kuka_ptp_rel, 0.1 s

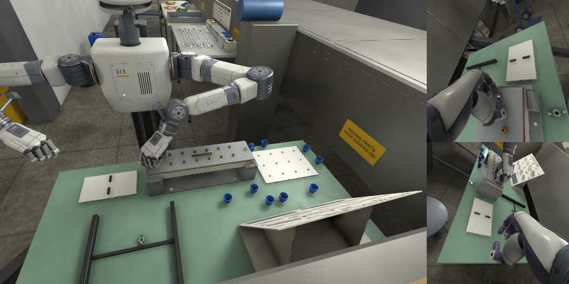R joints 80 88 -73 123 116 -66 -38, 395 -295 174, 0 0 -100, 34 94 0, 10, tips 18 29 106, 18 65 108, 7 44 74, -10 40 66, -22 39 59. L joints 97 45 -103 128 70 -48 32, 423 42 109, -1 0 -100, -51 86 0, 11, tips 17 -28 107, 17 -65 108, 7 -44 74, -10 -41 66, -22 -40 58. Torso joints 632. Base. Camera 990 97 690, -73 21 -65, 24 97 5

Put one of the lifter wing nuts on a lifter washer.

R: GRIP(9.8)
L: PTP_REL {A1 0.34, A2 0.04, A3 0.24, A4 0.06, A5 0.57, A6 -0.21, A7 -0.15}
L: GRIP(11.5)
L: SET_little({little_x -0.2, little_y 1.0, little_z 0.9})
